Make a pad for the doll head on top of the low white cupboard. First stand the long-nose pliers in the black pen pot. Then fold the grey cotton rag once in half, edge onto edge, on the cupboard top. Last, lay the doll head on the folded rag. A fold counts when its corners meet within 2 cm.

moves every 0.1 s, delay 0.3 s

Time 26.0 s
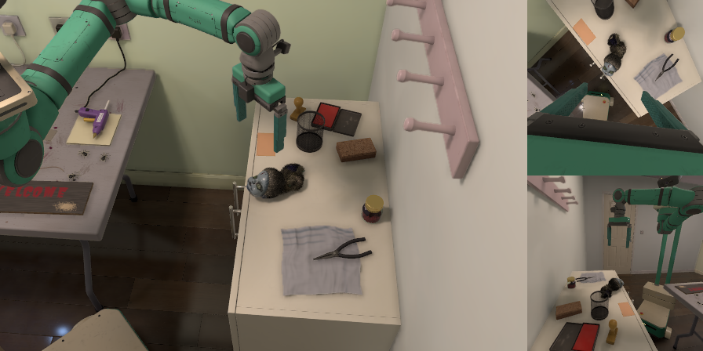C550 R496719464500600500565500424128e413655513

hold
R504502498
R510506495500502500495
R519512489500504500500
R528517484501505499495
R535520481501505499500e534510484
R538522479500506499496e535511481
R539523478500507498500
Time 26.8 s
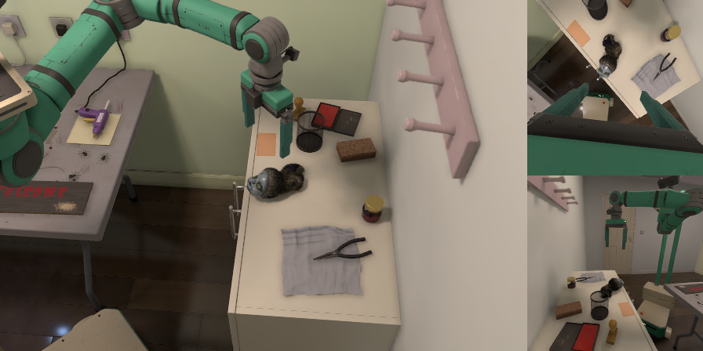C550 R504723459500600500561500421118e422658510

R539523479501506498496
R539523479501506498500
R539524478501507498495e533514474
R539524478501507498500e532513472
R539524479500506498496e530514471
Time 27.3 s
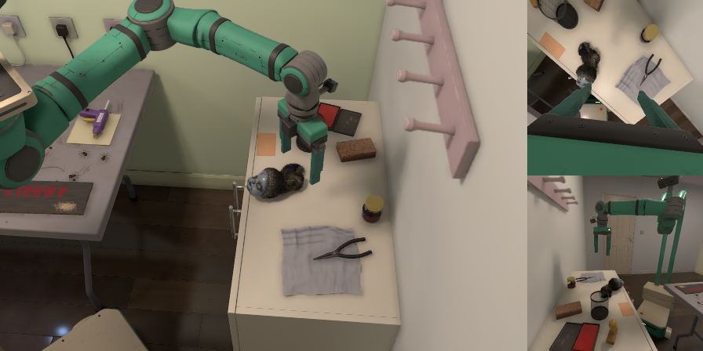C550 R525736448502600501552500414110e441666498

R538526480500506498500
R536528480501507498496
R535531481501507498500
R533534482501507498496e522519469
R530536484501506498500e519519470
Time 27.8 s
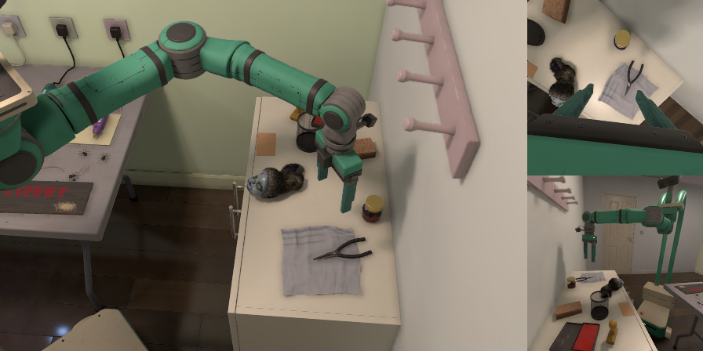C550 R545750436503600502540500408097e458675481

R527536486500506498500e516521471
R522532489500505498500
R516525492501504498497
R510516495501503499500
R506509497500502499500
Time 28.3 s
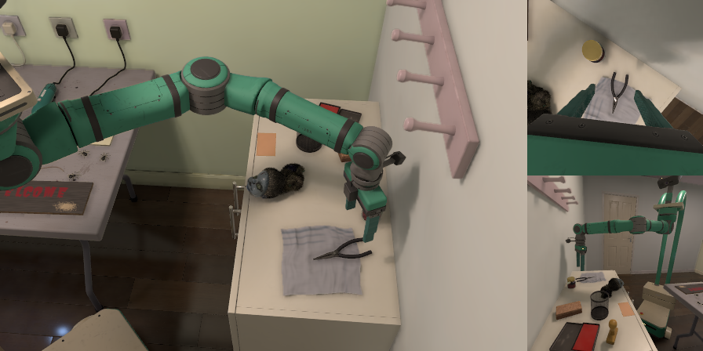C550 R561768428505600502530500404093e468686465

R503505499
hold
hold
R500500500500500500494
R499507500
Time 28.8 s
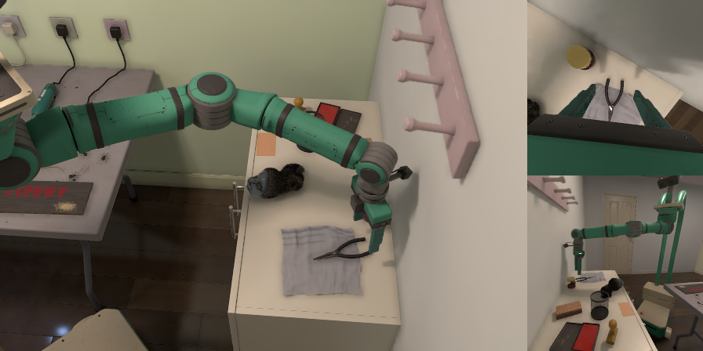C550 R564774427507600502527500404090e470690461

R499517499500500500489
R498527500
R498532500e500515497
R498529501
R499522500
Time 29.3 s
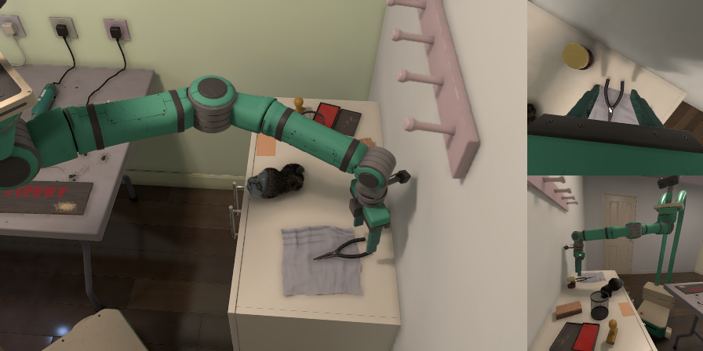C550 R563780426506600502527500404073e470694460

R500514500
R500508500
hold
hold
R498502500
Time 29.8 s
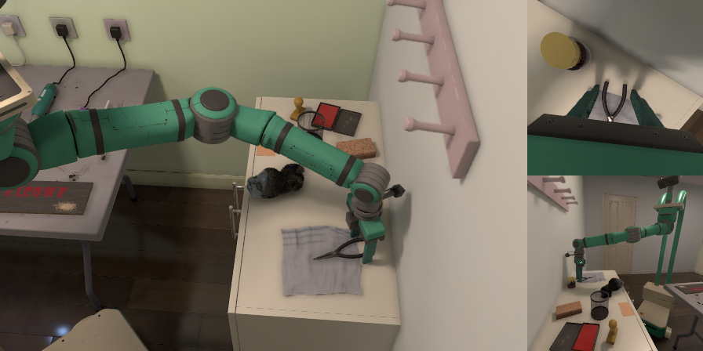C550 R563790426506600502527500404073e470699459

R497499499499500500460
R497499500499500500460
R499499500499500500460
R500499500500500500490
R500498500500500500490
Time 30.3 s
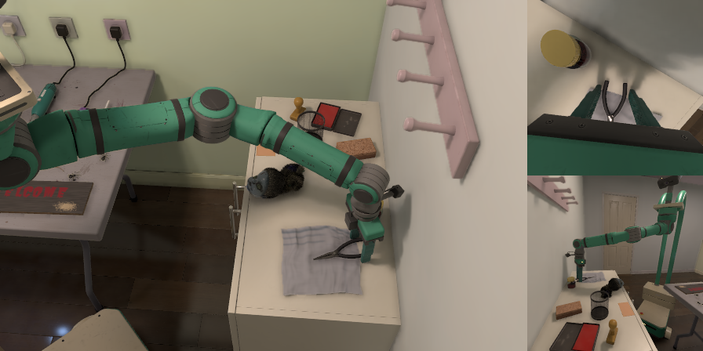C550 R562790426506600502527500404056e469699460

R499493500500500500490
R499486500
R499478499e499486506
R498474499e499483507
R498477500e499486506
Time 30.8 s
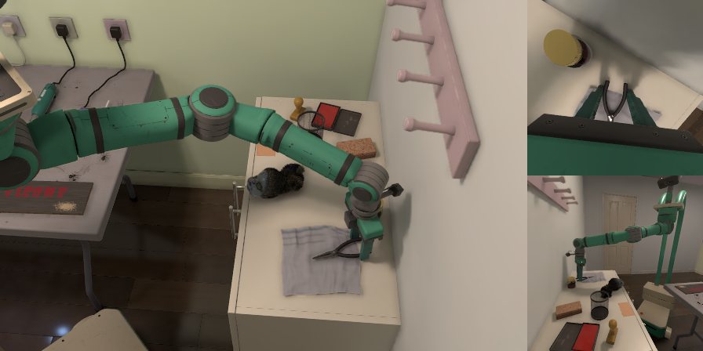C550 R561787426506600502527500404056e469697461

R499484500e499491504
R499492500
hold
hold
R500493504502498499500
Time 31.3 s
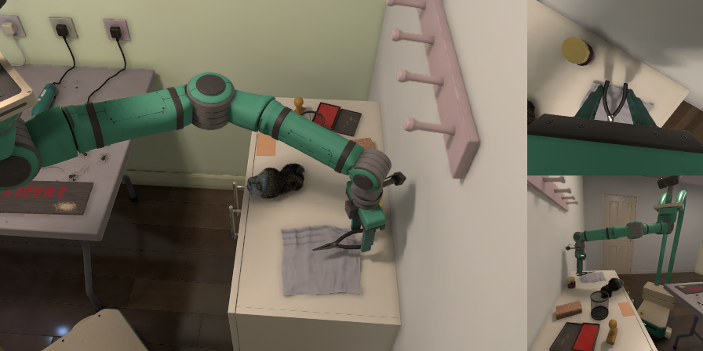C550 R561778426506600502527500404056e469691463

R500485508504495497500
R498474513507492495500
R497468517509490495500e495473511
R497463522510488494500e495469510
R496463525511487493500e495471509
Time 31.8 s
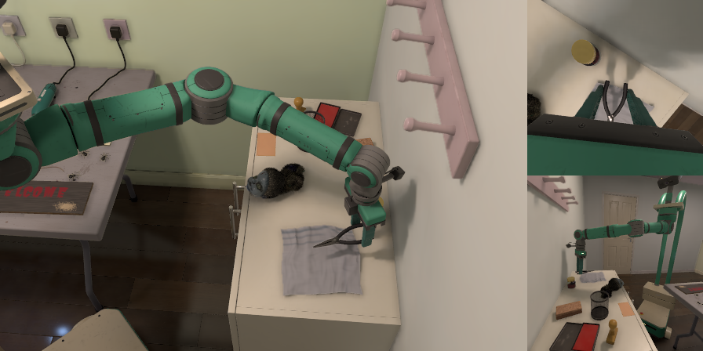C550 R560772429510599509533505406056e468687466

R495466528512487493500e494473508
R495469529512487493500e495475506
R493471531511487494500e495477505
R492473534511487494500e494480506
R492476537512487493500e494482506
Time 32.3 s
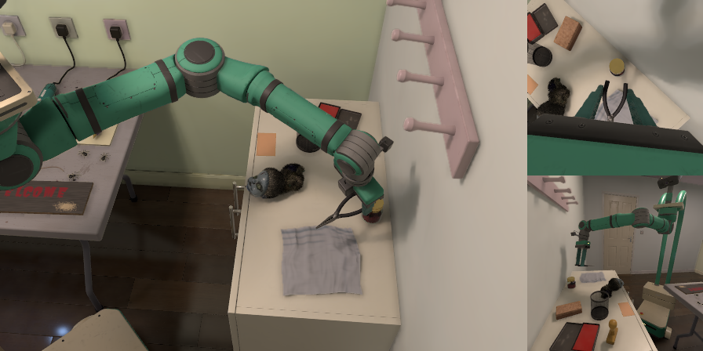C550 R558753443519593532556517419056e464671471

R491479538512487493500e494485505
R490482540512486493500e494488506
R490483543512486493500e494490506
R490485544512487493500e494491506
R489486544511487493500e494493506
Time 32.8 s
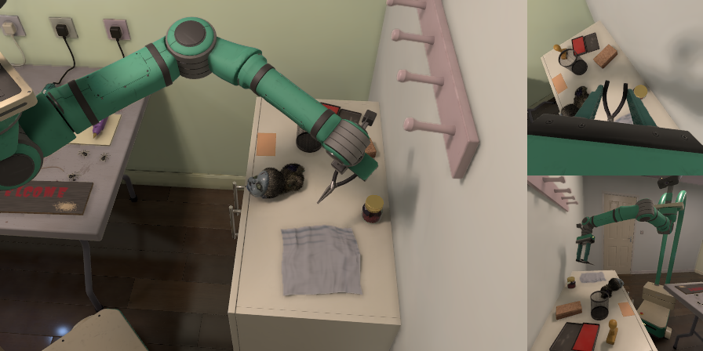C550 R553741463519581556577524440056e461662475

R488486544511487493500e495495506
R488486544512487493500e496497505
R488486544512487493500e497498504
R488487543512487493500e498500503
R487489543512487493500e498502503
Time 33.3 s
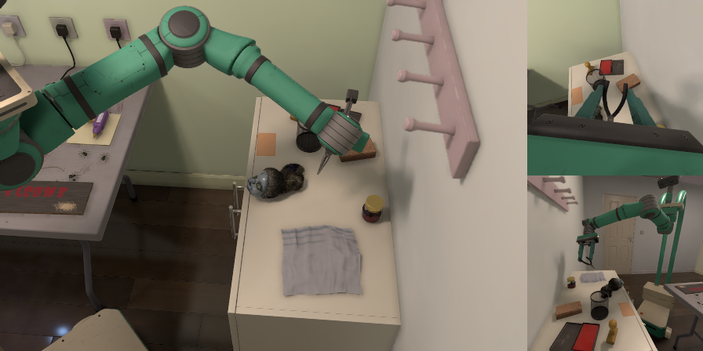C550 R547733487512564576591522466056e458659479

R487491543512487493500e499505503
R487493544512487493500e500507502
R487494543512487493500e501510502
R487496542511487493500e502513501
R488499540511488493500e502515501
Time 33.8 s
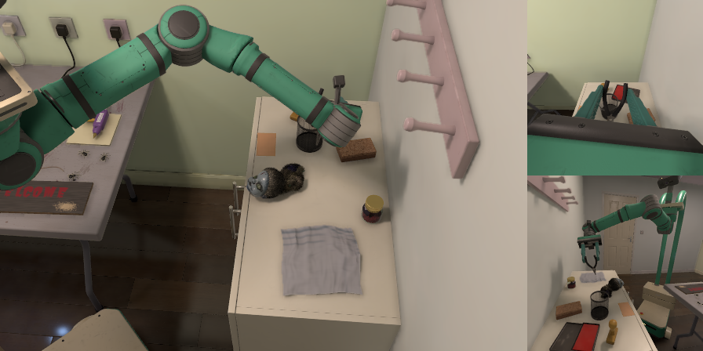C550 R540728511499545589599514494056e457661480

R490500533509490495500e503514500
R492500524507493496500e502511499
R495500514505496497500
R497500508503498499500
R499500503501499500500
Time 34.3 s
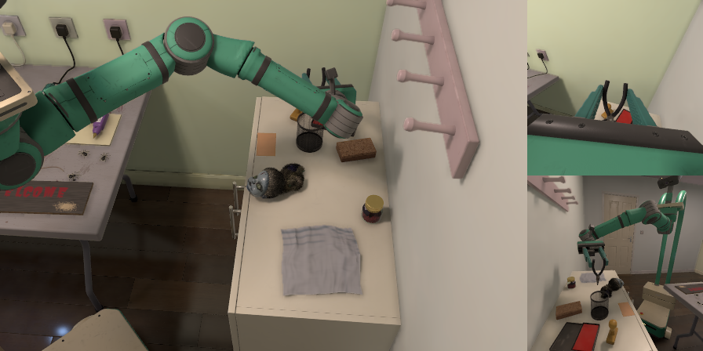C550 R535727529485531594599503515056e458667480

R500500501
hold
hold
R500508499
R499517498
R499526497
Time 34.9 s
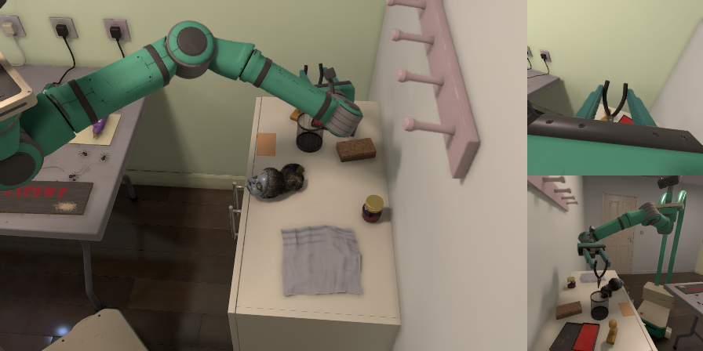C550 R534727532483527595598500518056e458669480

R499530497e504519496
R500534498e505520494
R500533499e504521494
R500533500e503523495
R500532500e503523494
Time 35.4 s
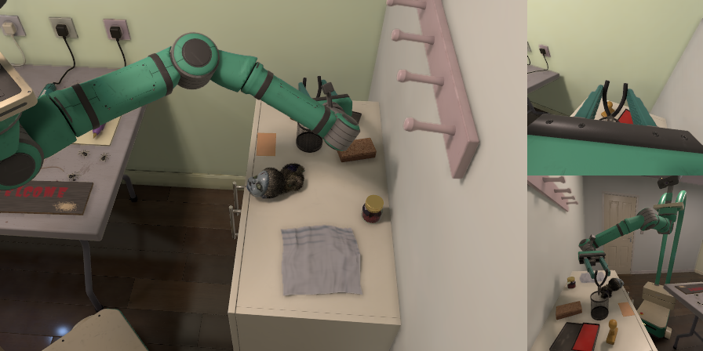C550 R533741531483527595598501518056e460678479

R500529500e503520494
R500523500
R500515500
R500509500500500499518
R500504500
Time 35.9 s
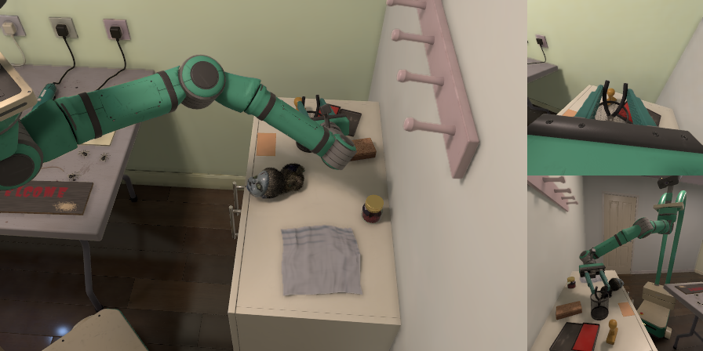C550 R533757531483527595598501518056e462690475

hold
hold
hold
hold
R501496493
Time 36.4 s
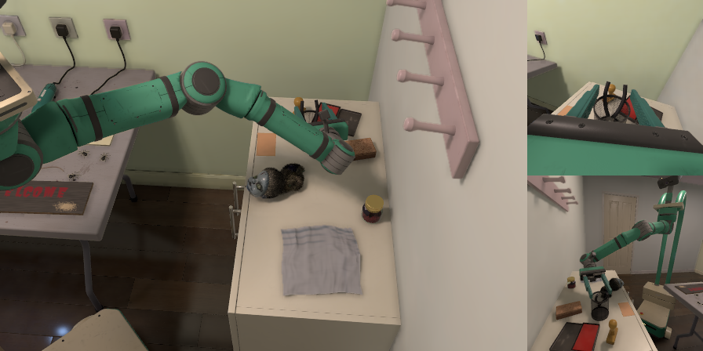C550 R533760531483527595598500518074e462692475

R503492484
R506488472499500500500
R507487463498500500500e508488488
R509492454492501500500e507485490
R510499450486501499500e504485494
R510502449483501498500e503488496
R511504448482502499500e503491496
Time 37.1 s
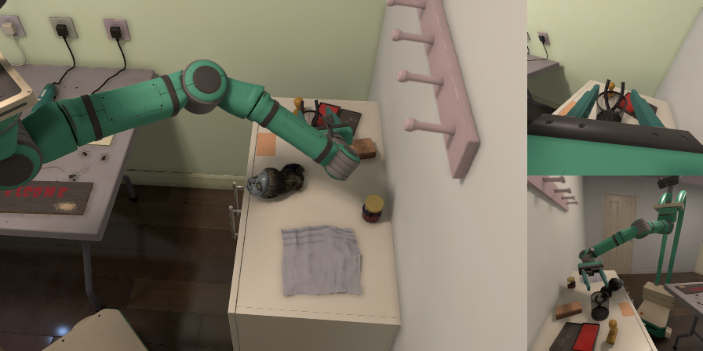C550 R536755518484530594599500517074e465687471

R511504448482502499500e503493495
R511504448482502498500e504495494
R511504447482501498500e504497493
R511504447482501499500e504499492
R512504446482502499500e504501492
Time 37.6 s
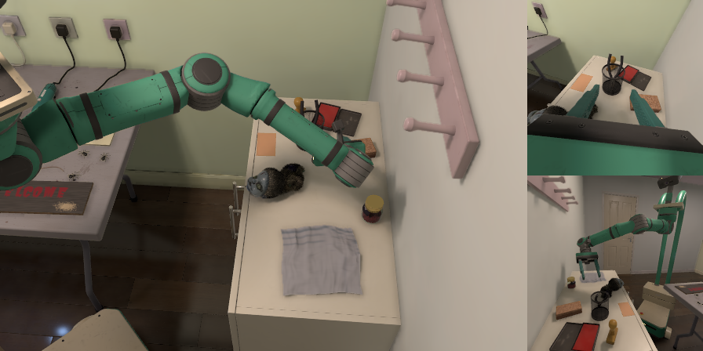C550 R542756489488559580599502513074e467682468

R512503447482502498500e504501492
R511503446482502498500e504502492
R511504446482502498500e504504491
R511505447482502499500e504507491
R510508449482502499500e503509492
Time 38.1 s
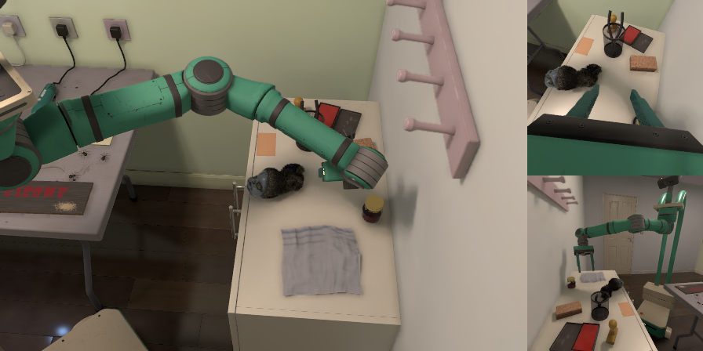C550 R547758463492580560600503509074e469682464

R509513452482502498500e502513495
R509520457482502498500e500517498
R508527462482502498500
R507530467483502498500
R505528476486501498500
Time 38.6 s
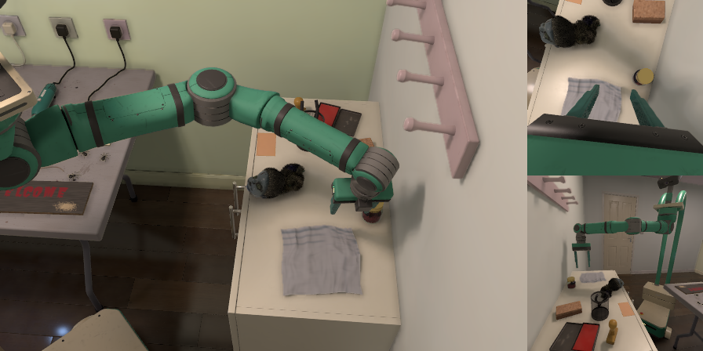C550 R554763432497596527600502504074e471688459

R503523484490501499500
R502515491493501499500
R501509495
hold
R500501500499500500500
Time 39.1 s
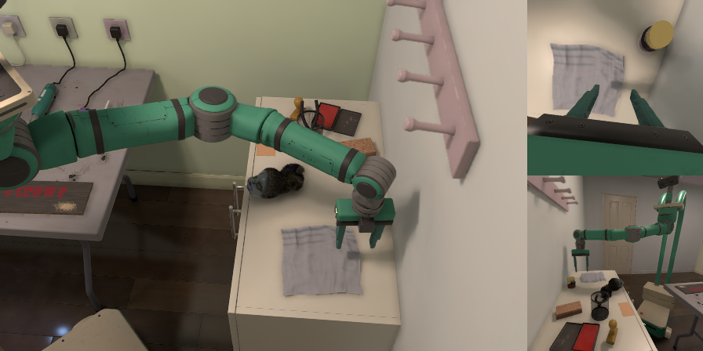C550 R556777418499600503600501501074e470699459

hold
hold
R499507499500500500483
R498514499500500500460e499504499
R497520499500501500462
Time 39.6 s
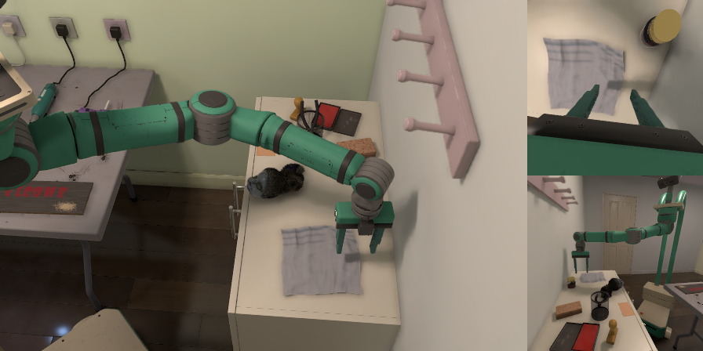C550 R557778418500600500600500501074e469700459

R498521499
R498520499
R499515499
R500510500
R500506500500500500494
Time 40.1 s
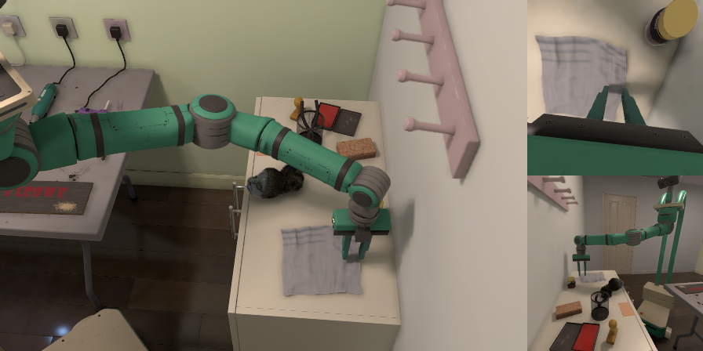C550 R555787417500600500600500500031e469705458

hold
R498502500500500500493
hold
R498502500500500500493
R497502500
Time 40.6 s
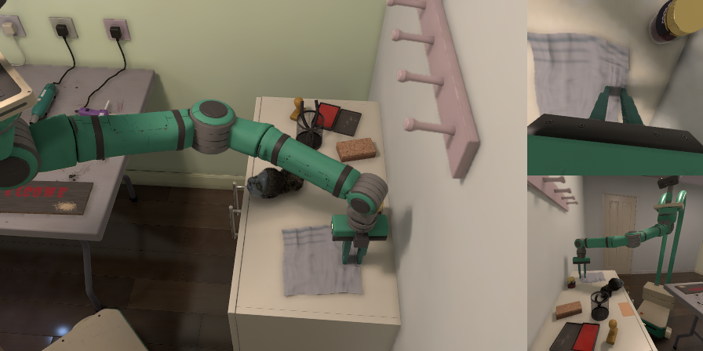C550 R555790417500600500600500500018e468706458

R497502500500500501496
hold
R498502500
hold
R498502501
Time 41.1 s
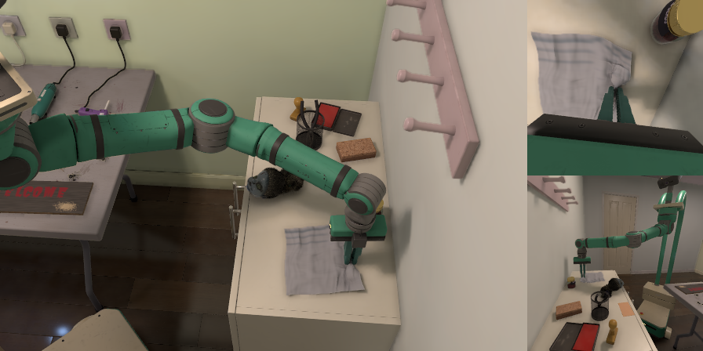C550 R555790417500600500600500500008e468707459

hold
hold
R499502500
hold
R499501500501500499500
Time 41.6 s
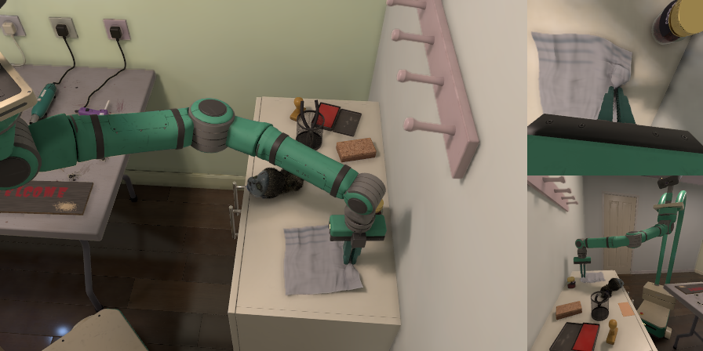C550 R554790417500600500600500500008e468707459

R497495500500500497500
R496488500500500494500e491494521
R495480501500500490500e487491529
R493475500500500488500e483492533
R490476500500500486500e478495536
R487479500500500484500e475498537
R483482500499500484500e473501535
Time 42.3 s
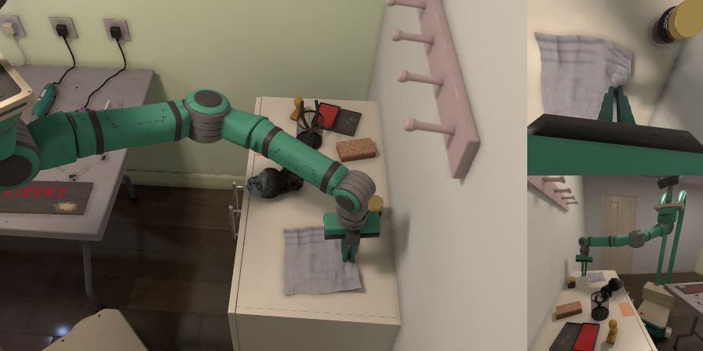C550 R552784417512599501599488500008e462704471

R480486500499500486500
R480491500500500488500
R482495499500500490500
R487498499500500494500
R493499500500500497500
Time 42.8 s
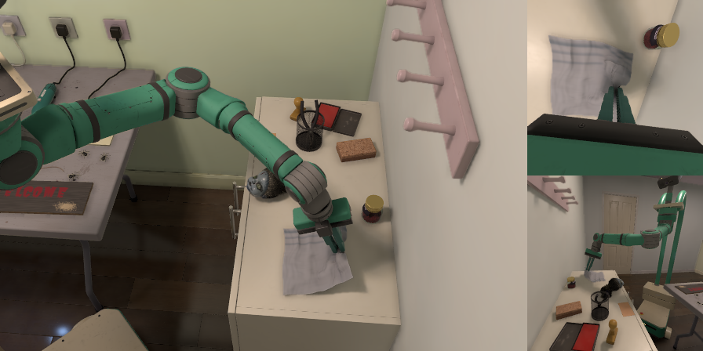C550 R543774417539592500592461500008e448705489

R497499500
hold
hold
hold
hold
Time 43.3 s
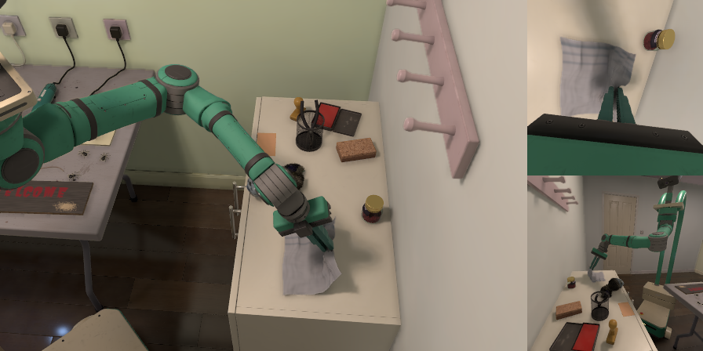C550 R539773417547588501588453500008e444707492

hold
hold
hold
hold
hold
